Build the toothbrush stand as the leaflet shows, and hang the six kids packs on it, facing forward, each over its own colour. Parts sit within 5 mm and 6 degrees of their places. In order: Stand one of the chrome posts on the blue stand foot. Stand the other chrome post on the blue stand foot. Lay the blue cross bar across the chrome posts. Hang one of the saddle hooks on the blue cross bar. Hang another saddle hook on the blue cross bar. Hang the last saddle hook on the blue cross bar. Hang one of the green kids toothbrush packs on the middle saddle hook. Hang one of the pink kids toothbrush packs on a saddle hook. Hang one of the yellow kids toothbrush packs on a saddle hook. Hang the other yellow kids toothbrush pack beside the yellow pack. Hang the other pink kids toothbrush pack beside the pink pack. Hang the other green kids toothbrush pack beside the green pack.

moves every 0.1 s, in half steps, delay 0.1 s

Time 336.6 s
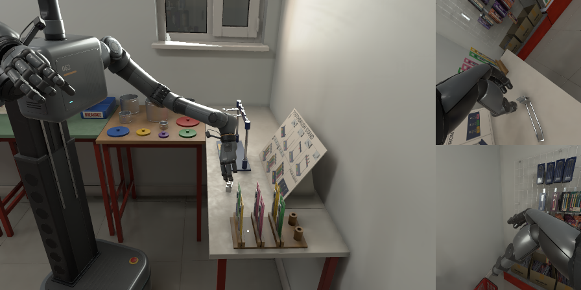C527 R422548399575566490521462410096t517487622i529606623m506607625r482607621e314580400 L516670509524597492511505599031t516477624i526430624m506430625r487459567e436613584

L490492498504508492500
L498510500
L502520500502502500500
L502516498
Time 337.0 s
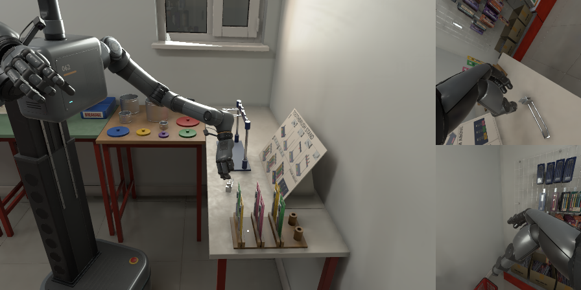C527 R422548399575566490521462410096t517487622i529606623m506607625r482607621e314580400 L514668509530595494518501598031t516477624i526430624m506430625r487459567e435613586

hold
L500500500
hold
L500502500t500497500i500502500m500503500
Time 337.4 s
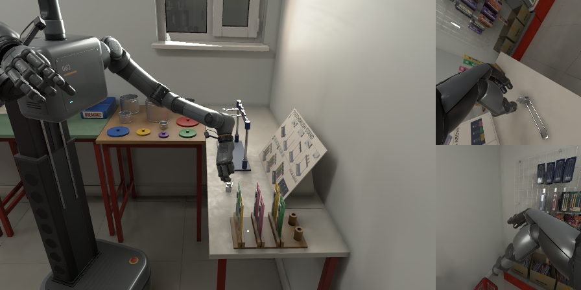C527 R422548399575566490521462410096t517487622i529606623m506607625r482607621e314580400 L515670509530595494519500598031t516477624i526430624m506430625r487459567e436613585

L502522500500502498500t500495500i500504500m500505500
L504542498498504498500t500495500i500504500m500505500
L506550498t500495500i500504500m500505500
L508550500500502500500t500496500i500504500m500505500
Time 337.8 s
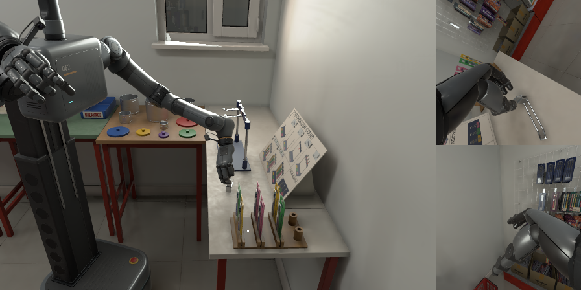C527 R422548399575566490521462410096t517487622i529606623m506607625r482607621e314580400 L515675509531595493521500598023t516473624i525433624m506434625r487459567e436614583

L506542500t500496500i500504500m500505500
L506530500t500496500i500504500m500505500
L502518498t500495500i500504500m500505500
Lt500498500i500504500m500505500
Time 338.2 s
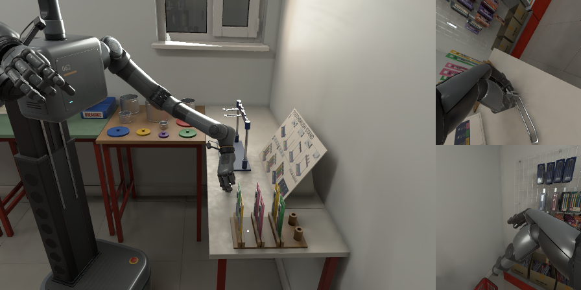C527 R422548399575566490521462410096t517487622i529606623m506607625r482607621e314580400 L517684508530595493522500598013t516468624i525438624m506440625r487459567e437614578

Lt500501500i500505500m500500499
Lt501497499i500501500m500502499
Lt502482494i500506497m500508496r500500499
Lt504468487i499512495m500515493r500500497
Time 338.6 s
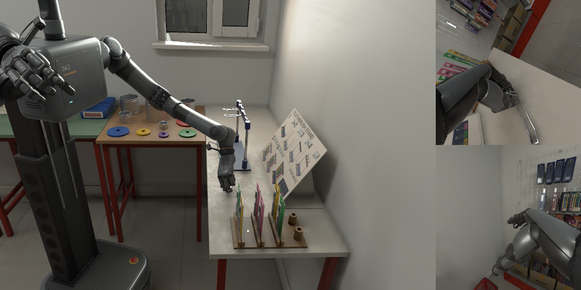C527 R422548399575566490521462410096t517487622i529606623m506607625r482607621e314580400 L517685508531595493522500598011t516468624i525441625m506442625r487459567e437614577

L500494500t505461480i499518492m500519490
L500470502r500500497
L500440504500496500500r500500497
L498420512500488500500t506464481m500520489r500500497
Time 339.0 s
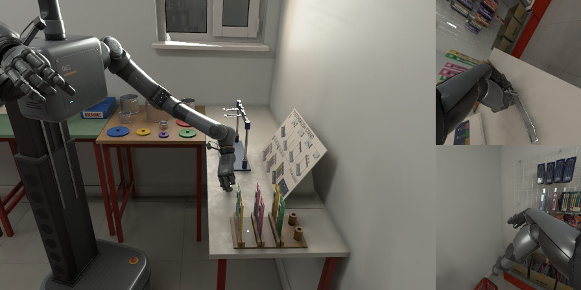C527 R422548399575566490521462410096t517487622i529606623m506607625r482607621e314580400 L517682508531595493521500598006t516464623i525441624m506442625r487459564e437614579

L495412522500478500500i498519492r500500497
L495408538500464500500
L494412552500450500500r500499497
L496414562500440500500
